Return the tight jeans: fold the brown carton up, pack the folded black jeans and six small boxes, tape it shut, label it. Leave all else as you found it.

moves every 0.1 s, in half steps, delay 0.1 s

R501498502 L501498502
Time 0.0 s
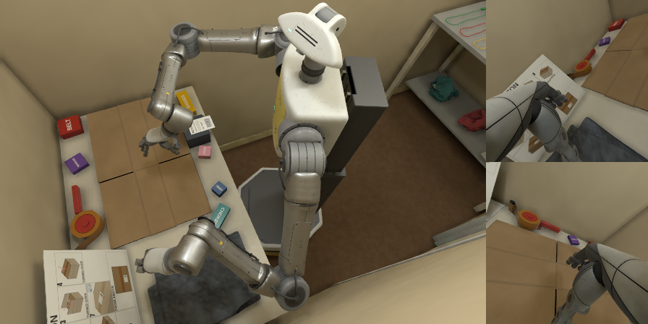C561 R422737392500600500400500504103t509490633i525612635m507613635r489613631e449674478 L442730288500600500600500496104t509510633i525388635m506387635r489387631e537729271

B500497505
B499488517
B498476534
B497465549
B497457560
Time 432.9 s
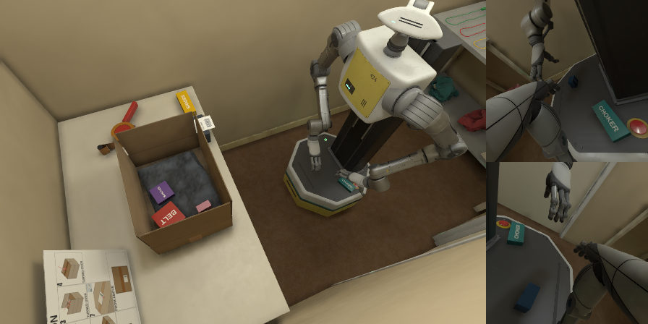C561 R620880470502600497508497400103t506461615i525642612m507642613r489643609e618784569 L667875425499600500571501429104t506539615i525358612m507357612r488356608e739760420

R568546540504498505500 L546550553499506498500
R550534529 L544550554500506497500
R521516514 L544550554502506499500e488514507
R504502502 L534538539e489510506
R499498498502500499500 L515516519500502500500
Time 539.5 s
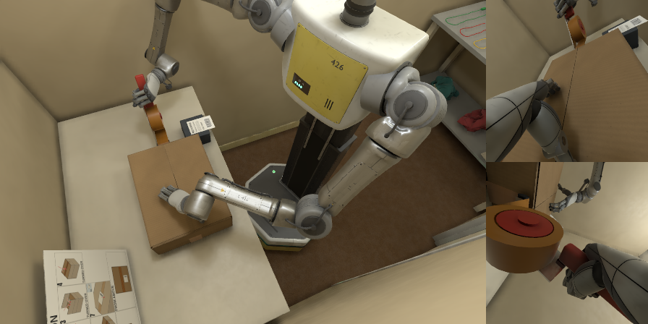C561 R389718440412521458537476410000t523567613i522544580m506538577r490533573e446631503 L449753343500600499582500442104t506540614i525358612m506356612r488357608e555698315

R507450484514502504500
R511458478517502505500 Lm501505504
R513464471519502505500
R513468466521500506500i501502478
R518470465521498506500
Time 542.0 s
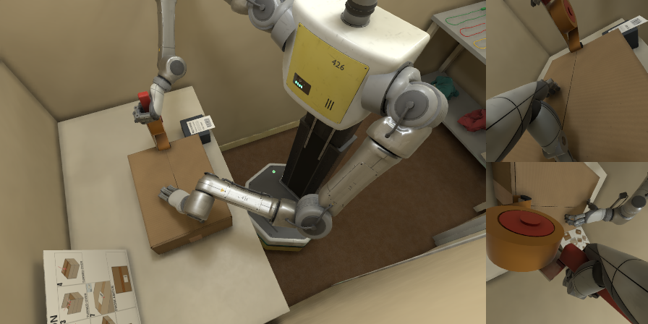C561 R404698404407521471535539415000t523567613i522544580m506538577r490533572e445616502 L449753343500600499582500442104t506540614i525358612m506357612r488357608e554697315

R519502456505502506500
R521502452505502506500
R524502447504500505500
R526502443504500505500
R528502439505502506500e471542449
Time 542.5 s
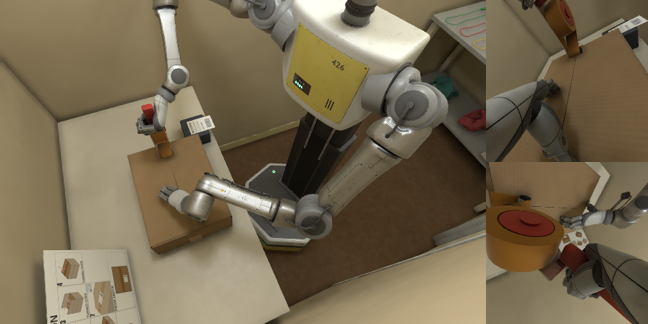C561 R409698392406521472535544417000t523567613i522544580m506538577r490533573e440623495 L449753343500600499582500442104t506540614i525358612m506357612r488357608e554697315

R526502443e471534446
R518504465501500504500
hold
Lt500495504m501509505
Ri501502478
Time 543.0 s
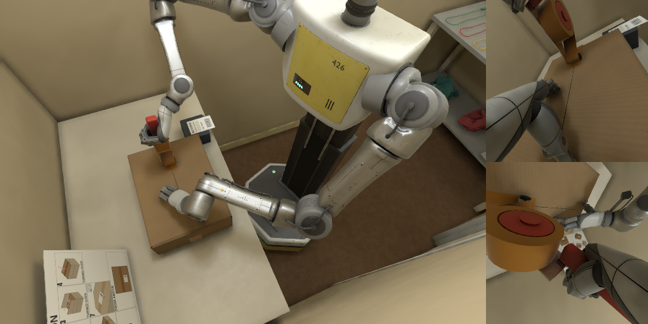C561 R413698382406520473534547418000t523567613i522544580m506538577r490533572e436628486 L449753343500600499582500442104t506540614i525358612m506357612r488357608e554697315

R502504499500502503500
L503516497e491476466
Lm502509505e481446433
Rm499508479 L504516499e472428425
Le466422432
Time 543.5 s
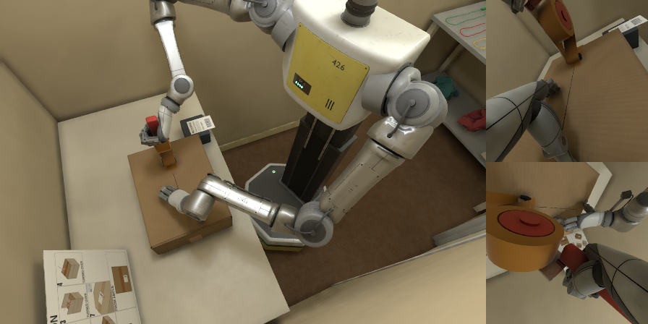C561 R413698382406520473533547419000t523567613i522544580m506538577r490533572e435628486 L449753343500600499582500442104t506540614i525358612m506357612r488357608e553692308

Le460418445
Lm502508505e455414457
Le450414471
Rr498511478 Le448416483
L506516498e447420494
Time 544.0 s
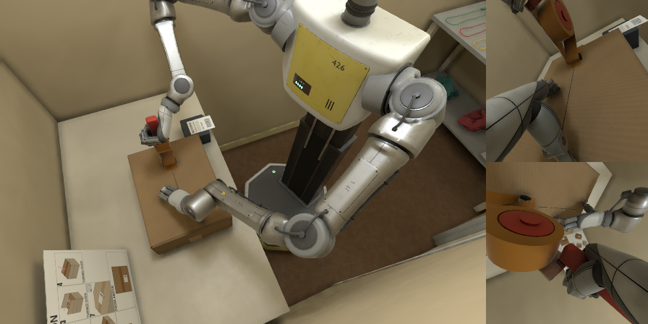C561 R413698382406520473533547419000t523567613i522544580m506538577r490533572e435628486 L449753343500600499582500442104t506540614i525358612m506358612r488357608e542670294

Le450428505
Le452436513
Lm502508505e458450518
Le465464521
L506516498e472476520
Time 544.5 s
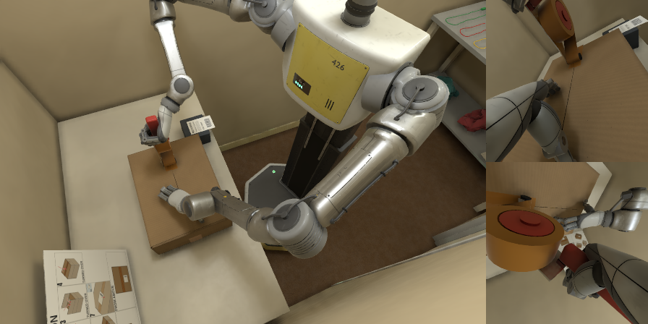C561 R413698382406520473533547418000t523567613i522544580m506538577r490533572e435628486 L449753343500600499582500442104t506540614i525358612m506357612r488357608e531652293

Lt500495505e478486518
hold
hold
Lt500494505
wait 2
L513482494503496503500
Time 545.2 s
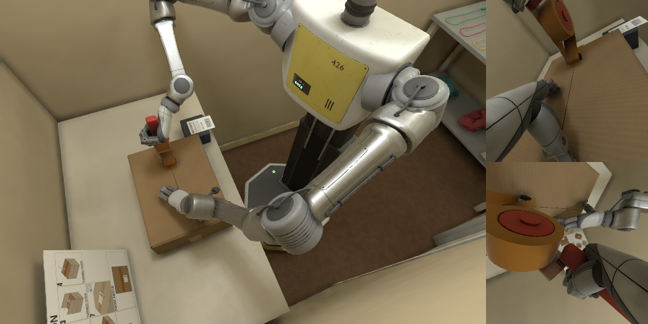C561 R413698382406520473533547418000t523567613i522544580m506538577r490533572e435628486 L449753343500600499582500442104t506540614i525358612m506357612r488357608e528647295

L523454497503490507500
L525450508505482516500m500500501e571540448
R504502502 L529464523505476519500t500503497m499494496e583580463
L530476530505472522500t500505496m498493496e587606483
L528482534505472522500
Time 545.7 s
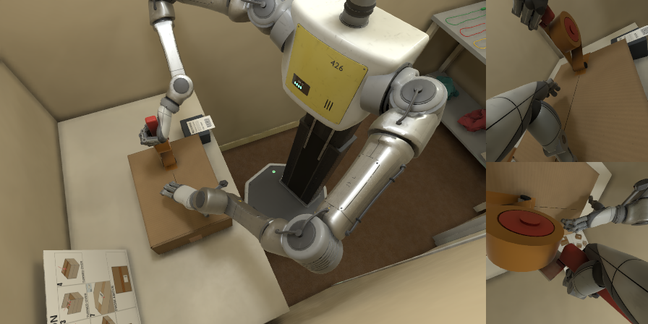C561 R413698382406521473534547419000t523567613i522544580m506538577r490533572e435628486 L454745345491600502588509453104t506535619i525358612m508362616r488357608e542655285

L526484533505472522500t500503498
L526486533505470522500m500499499
L526486533505470522500
L528486534503470523500
L528486534502470522500
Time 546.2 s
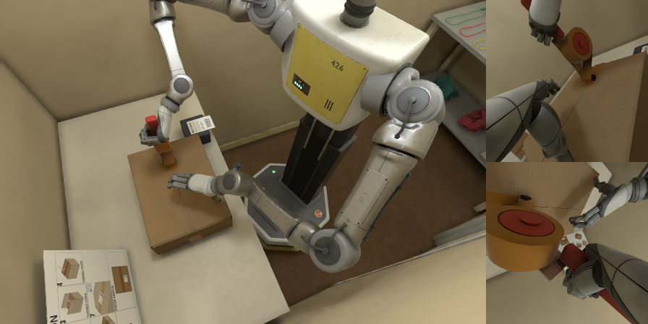C561 R413698382406520473534547418000t523567613i522544580m506538577r490533572e436628486 L460740354472596502594528478104t506539615i525358612m506357612r488357608e562682289

L530486537504470520500e550576562
L533490538505470522500e550570568
L540496542503472523500e552568574
L556510547501478517500e557560570
L573526552500486510500e562548560
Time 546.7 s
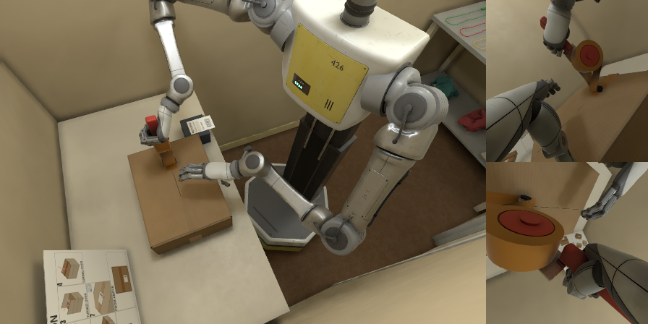C561 R413698382406520473534547418000t523567613i522544580m506538577r490533572e435628486 L468737364454589497589546505104t506539615i525358612m506357612r488357608e577702306

L582540550499492506500e563536546
L577544543e555526533
L548528528
L518510509
L503502500
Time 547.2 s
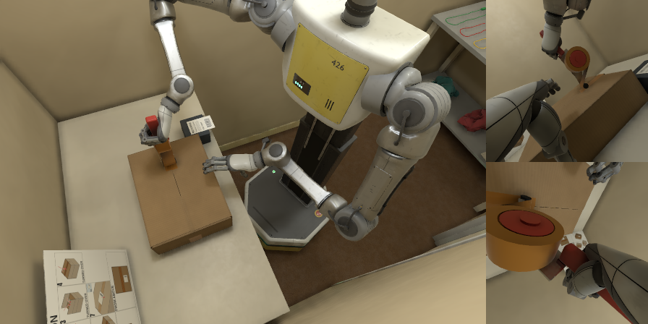C561 R413698382406520473533547418000t523567613i522544580m506538577r490533572e435628486 L485745376450586493586551511104t506539615i525358612m506357612r488357608e592711317

hold
hold
hold
L503500497
L505500496
Ri500502478 L505500496
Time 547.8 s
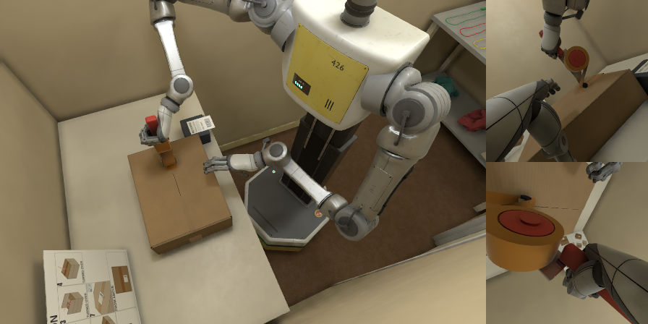C561 R413698382406520473534547418000t523567613i522544580m506538577r490533573e435628486 L486745376450587493586550511104t506539615i525358612m506357612r488357608e592711317

hold
hold
R503504497m500508479 L503498500
R511504476
R522504451
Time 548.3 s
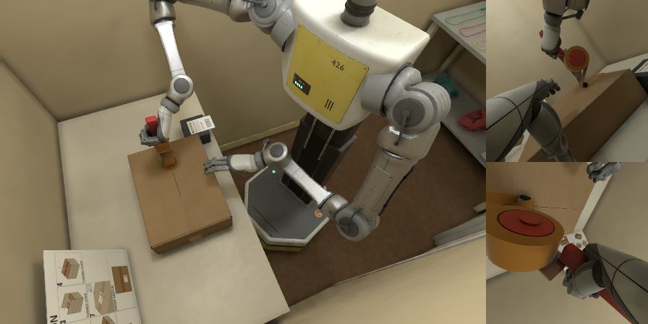C561 R413698381406520473533547419000t523567613i522544580m506538577r490533573e435628486 L486745375450586493586550511104t506539615i525358612m506357612r488357608e592711317

R526506437497502505500
R528506436
R528508439e484544433
R528508439e486542432
R526508437e490546431
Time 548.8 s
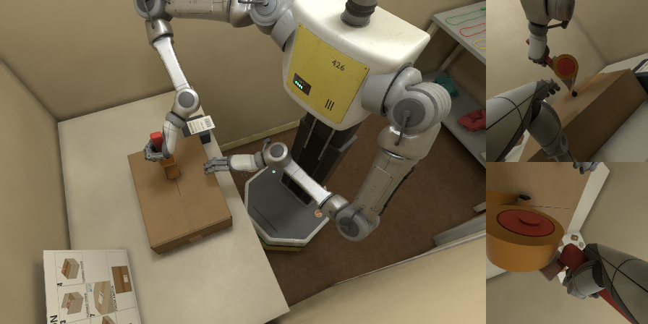C561 R420698365406520473533548419000t523567613i522544580m506538577r490533573e430636472 L486745375450586493586550511104t506539615i525358612m506357612r488357608e592711317

R526510437495502507500e493546431
R526510437e496544429
R528512436498502507500e499544426
R530512429500500510500e502542413
R534514421504500512500
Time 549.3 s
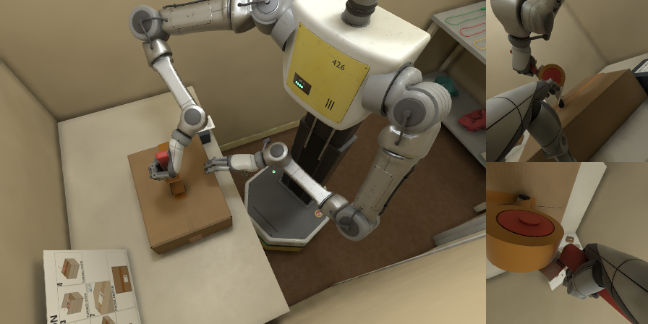C561 R427698348406520473533549419000t523567613i522544580m506538577r490533572e428643454 L486745375450586493586550511104t506539615i525358612m506357612r488357608e592711317

R536514417507502512500i501502479
R536514417507502512500m499508479
R536514417504502512500
R537514419504502512500e528530395
R538514417504502512500e532524397
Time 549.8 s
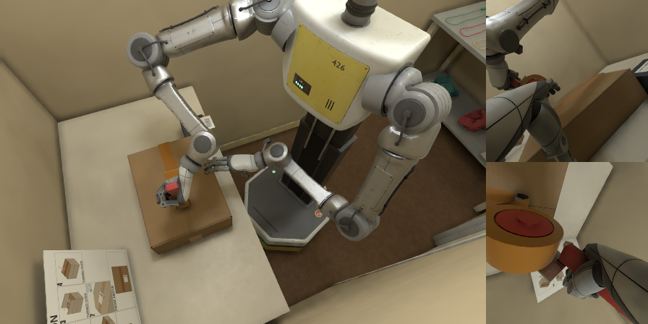C561 R435699326405518475531560426000t523567613i522544580m506538577r490533573e429648427 L486745375450586493586550511104t506539615i525358612m506357612r488357608e592711317

R537512416503502510500e539524399
R537510416502502509500e542522406
R537510421500502510500e544522415
R531508434500500510500e542516425
R526510446502500509500e538512438
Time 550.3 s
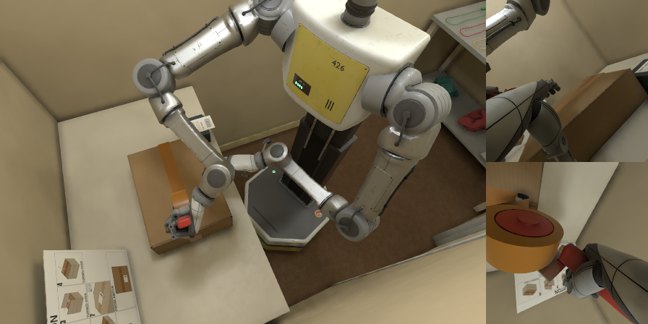C561 R445700305404515477527570434000t523567613i522544580m506538577r490533573e438649401 L486745375450586493586550511104t506539615i525358612m506357612r488357608e592711317

R520508455502502509500e535510448
R518510459501502507500e535510454
R517514461503500507500
R517520463509500508500
R516526466510502510500
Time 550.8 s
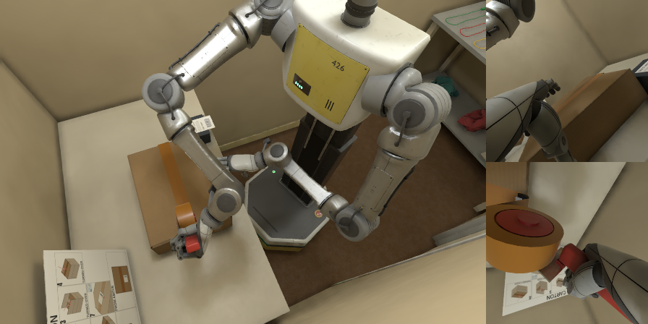C561 R449702293403512478523579443000t523567613i522544580m506538577r490533573e447649386 L486745375450586493586550511104t506539615i525358612m506357612r488357608e592711317

R516528466510502510500r499511478
R516528466509500508500
R516528466509500508500
R516528466508502509500
R516528466508502509500
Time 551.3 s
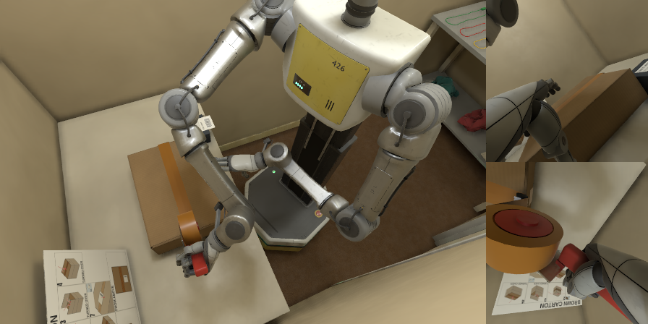C561 R453708283403509479517590459000t523567613i522544580m506538577r490533573e459650374 L486745375450586493586550511104t506539615i525358612m506357612r488357608e592711317

R516528466506500508500i500502479
R514530470506500508500
R507528487509500508500t505522482
R503528503509500505500r498512478
R499518508505500503500
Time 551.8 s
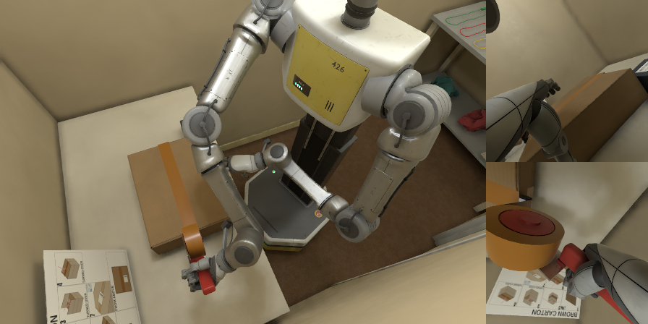C561 R456716276402504480510595471000t523567614i522544580m506538577r491533572e474654364 L486745375450586494586550511104t506539615i525358612m506357612r488357608e592711317

Rr497512478
hold
hold
R499498506 L464478503499500514500
L428456507497500528500
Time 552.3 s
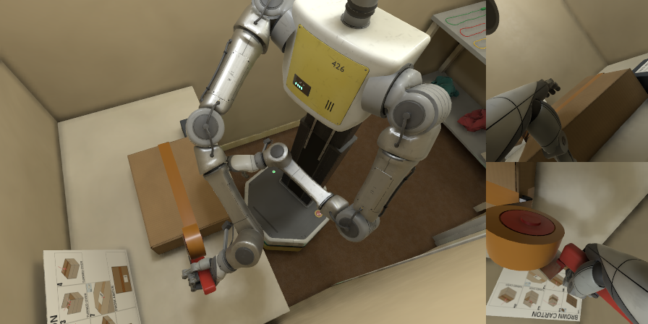C561 R456718276402503481509595470000t523567614i522544580m506538577r491533572e476656364 L486745375449586493585551511104t506539615i525358612m506357612r488357608e592711317

L411448511495500535500e436494510
L411452511495500535500e431490510
L407458506496500529500e429486511
L406468502496502524500e425482512
L401482498499502514500e420478513
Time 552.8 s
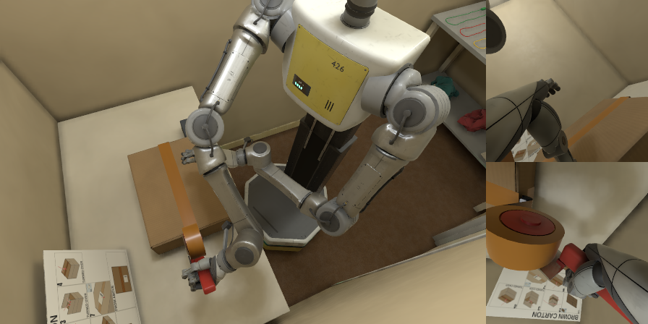C561 R456718276402503481509595470000t523567614i522544580m506538577r491533572e476656364 L460732376427568490567574508104t506539615i525358612m506357612r488357608e577710321

L403500494e421476517
L427514492
Rr497512478 L457524494500500500500
L479530496
Ri501501479 L490530498
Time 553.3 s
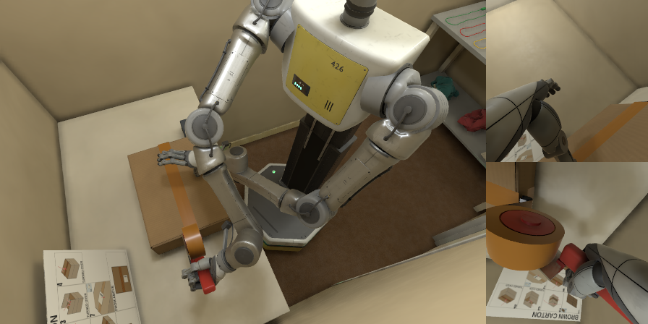C561 R456718276402503481509595470000t523567614i522544580m506538577r491533572e476656364 L441734374424564490564577508104t506539615i525358612m506357612r488357608e561705325

L497526497
Rm498508479 L497524497
Rr496512478
Lt500503498
R497496505
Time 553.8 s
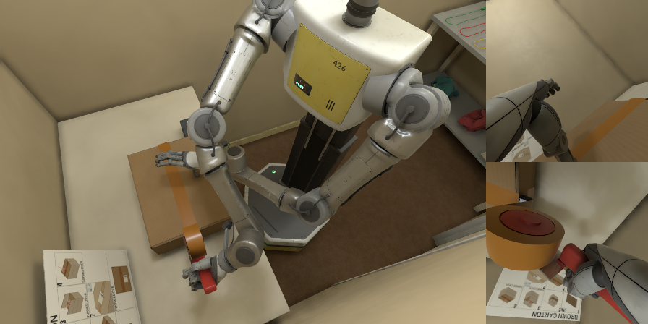C561 R457718277402503481509595470000t523567614i522544580m506538577r490533572e476657364 L440735374427568491568573507104t506538616i525358612m506357612r488357608e560705326

R494490515
R489486524 Lt500503497
R487496526r497512478 Lt500504497
R488510523
R491522515510498502500 Lt500505496
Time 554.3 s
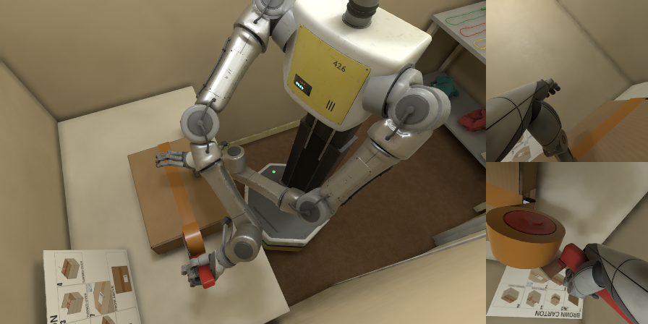C561 R456717279402504481510594468000t523567615i522544580m506538576r490532572e472656366 L440735374428569491568573508104t506537616i525358612m506357612r488357608e560705326

R493526511 Lt499505496
R495518509r498513479 Lt499506496
hold
Lt499506495
Rm499508479
R495498507 Lt499506495
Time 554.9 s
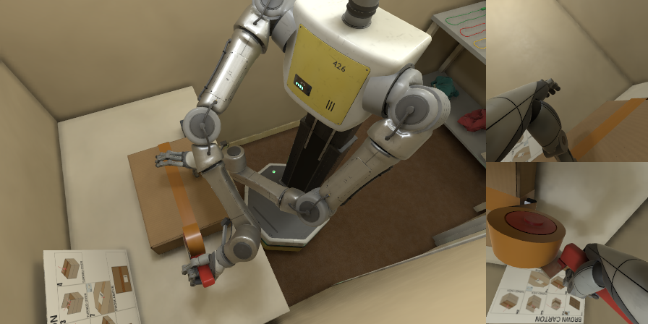C561 R455722280402504481510594467000t523567615i522544580m506538576r490532572e473659367 L440735374428568491568573508104t506538615i525358612m506357612r488357608e560705326

R502496496510496502500
R506492485506496501500
R502488493497498497500t505522480
R498488510488498492500e472490510 Lt499507495
R489490527481498490500e449490529
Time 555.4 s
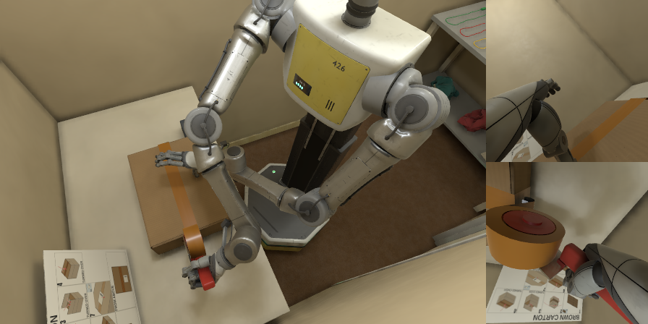C561 R456720278402505481512593464000t523567614i522544580m506538576r490532572e474659367 L440735374427568491568573507104t506538615i525358612m506357612r488357608e559705326

R483488537476500489500e440496541
R483488539476500489500r498513480e443500547
R485488538480500491500e452500542
R485486535482500491500
R485488533484500493500r499513480 Lt499507495
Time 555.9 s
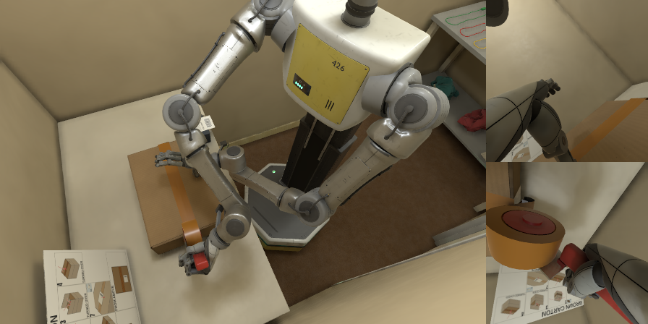C561 R452718287403509479520581445000t523567614i522544580m506538576r490532572e459658377 L440735374428568491568573507104t506539615i525358612m506357612r488357608e560705326

R487490531485500494500
R487492529488500494500m500508479
R489494524493500495500
R491498520499500498500 Lt499507494
R496500511i500501479
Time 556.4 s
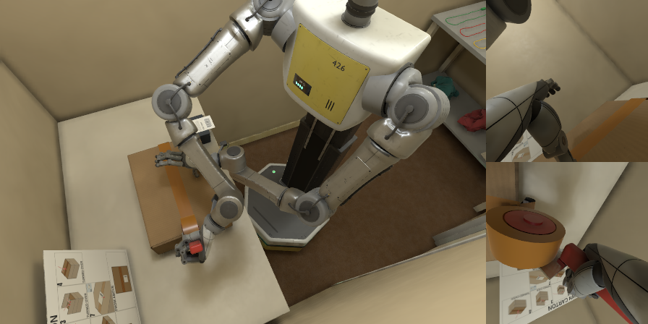C561 R450716293403512478524571434000t523567614i522544580m506538576r491532572e451658387 L440735374428568491568573507104t506539615i525358612m506357612r488357608e560705326

R500502500
R506500485508498504500
R512494470511498504500
R513472469507498502500
R511450478499498498500
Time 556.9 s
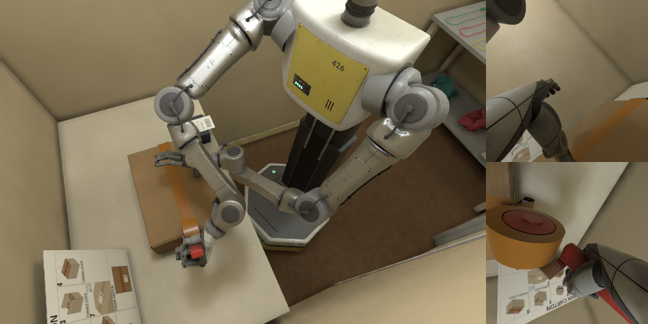C561 R451715290403511478523574436000t523567614i522544580m506538576r491532572e453658384 L440735374428568491568573507104t506539614i525358612m506357612r488357608e560705326

R503428495493498495500r498513481e480462501
R498414507489498493500e469454510
R496408511488500494500e467454516
R496414511488500494500e473462514
R497446505e483476511
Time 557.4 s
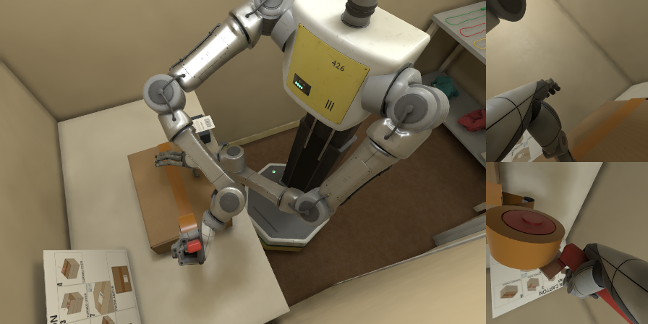C561 R451695289404513476526566430000t523567614i522544580m506538576r490532572e448649385 L440735374428568491568573507104t506539614i525358612m506357612r488357608e559705326

R498478501499502498500e497490500
Re502496496
hold
R496496508502500499500
R483484542495500497500
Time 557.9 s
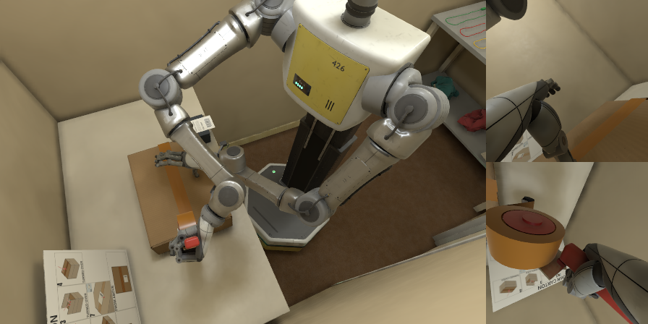C561 R451690289404513476527564428000t523567614i522544580m506538576r490532572e446646387 L440735374428568491568573507104t506539614i525358612m506357612r488357608e559705326

R469470579487500493500
R459464598482500491500
R457462599482500491500e446488608
R459462598484500493500e453482610
R460464597484502493500e460482615
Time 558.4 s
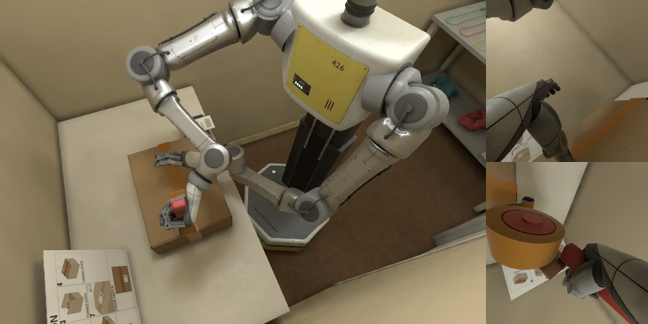C561 R442683310405515473531552420000t523567614i522544580m506538576r490532572e434645407 L439735374428568491568573507104t506539614i525358612m506357612r488357608e560705326

R460464597482502491500e469484618
R460464597482502491500e477484624
R459468595481504490500e487482621
R459474590480508488500e495484617
R465488575477514485500i501501479e504502594
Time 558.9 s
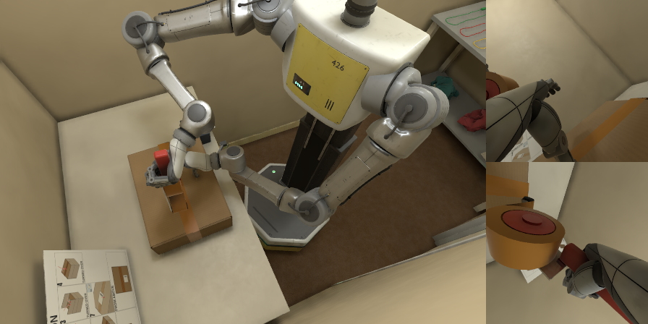C561 R432674336406519472533534412000t523567614i522544580m506538576r490532572e426640440 L439735374428568491568573507104t506539614i525358612m506357612r488357608e560705326

R471500557475518482500e508512571
R476510543476520481500e510518551
R478514536478522479500e512524540
R480516532478522479500e511522530
R481518531478522479500e510520528
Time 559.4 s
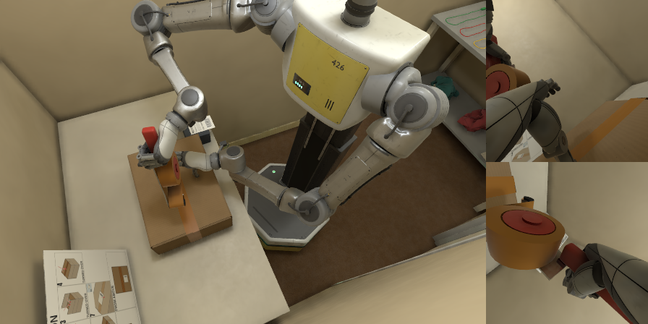C561 R424676350406530483520508402000t523567614i522544580m506538576r490532572e429643459 L439735374428568491568573507104t506539614i525358612m506357612r488357608e560705326

R481516531478522479500r498513482e511520527
R481516531480522478500e513522528
R481518531480522478500e513520528
R481518531478522479500e511516527
R481516531477522478500e511512527
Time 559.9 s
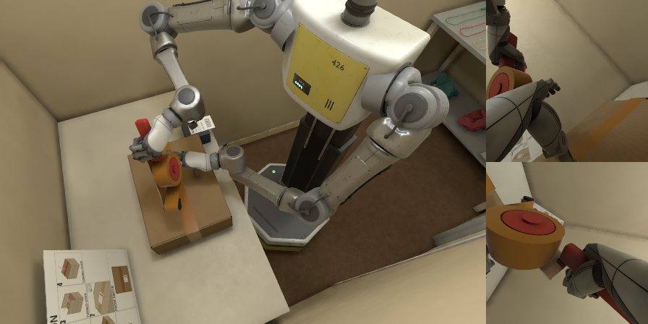C561 R418682359411546494500486401000t523567614i522544580m506538576r490532572e432649467 L439735374428568491568573507104t506539614i525358612m506357612r488357608e560705326

R481516531477522478500e513512528
R480516532478522479500e513512528
R480516532478522479500e513512528
R481516531477522478500i500502479e513510528
R481518531477522478500e514510527
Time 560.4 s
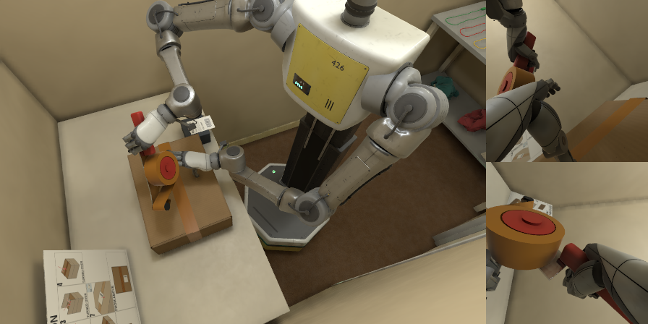C561 R413688368421561500475468408000t523567614i522544580m506538576r490532572e436653474 L439735374428569491568573507104t506539614i525358612m506357612r489357608e560705326

R480516532478520479500e516506529
R481516534478520479500e514502530
R481516534477522478500r499513481e513502528
R480516532477522478500e514504527
R480516532475522479500e514502527
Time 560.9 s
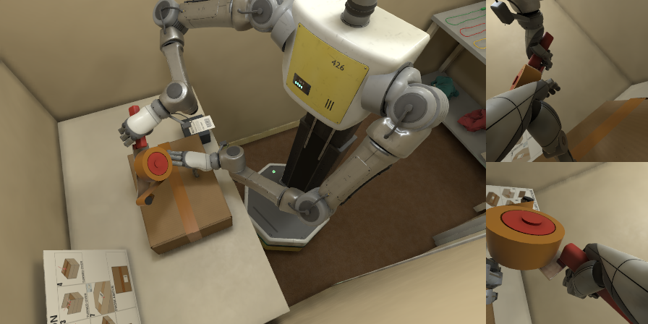C561 R408694377434575500451458424000t523567614i522544580m506538576r490532572e439654482 L439735374428569491568573507104t506539614i525358612m506357612r488357608e560705326

R480516532475522479500
R478516533477522478500
R478516533477522478500m501508479
R481516534477522478500
R481516534477522478500
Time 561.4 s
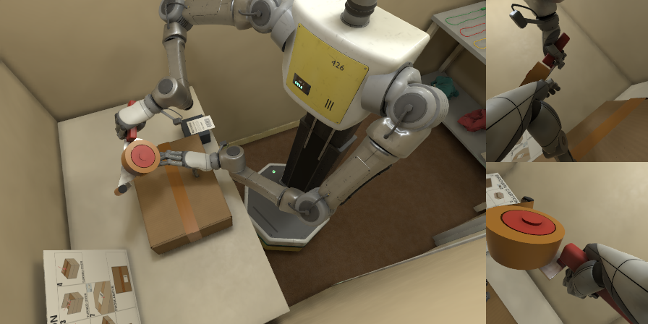C561 R402699386450586495429455445000t523567614i522544580m506538576r491532572e443655490 L439735374428569491568573507104t506540614i525358612m506357612r488357608e560705326

R479516535475522479500e517496527
R481516534476520481500e515494524
R490508519486512489500e509498514
R497500505e504502505 Lt499507495
R502496499499500498500m500508479e500498500
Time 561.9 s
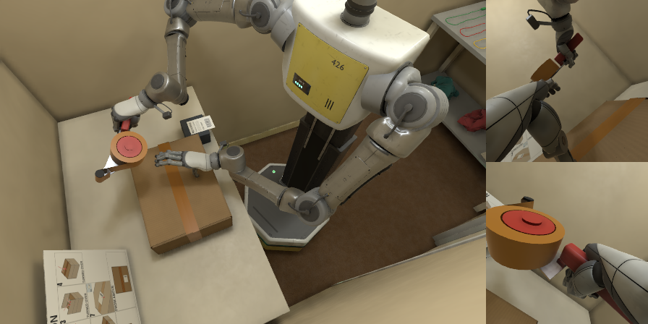C561 R398704393461591487416459465000t523567614i522544580m506538576r491532572e447654496 L439735374428569491568573507104t506540614i525358612m506357612r488357608e560705326

Re500498500
R504496499496500498500
Ri501501479r498513481
hold
R502496499497500500500
hold
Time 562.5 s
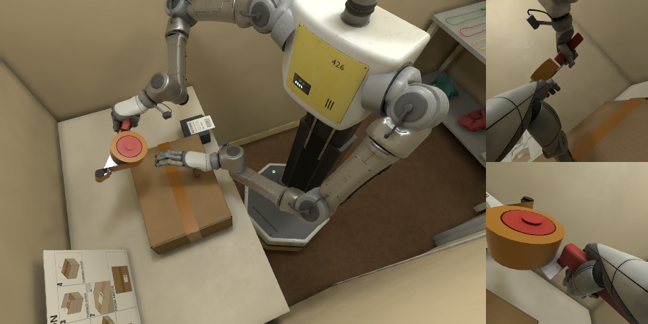C561 R398704393461591486416459465000t523567614i522544580m506538576r490532572e447655496 L440735374428569491568573507104t506539615i525358612m506357612r488357608e560705326

L509500492
L516464487
L534444475e524496463
L564456461t500504497e547498444
L586478451t500501498e566500439
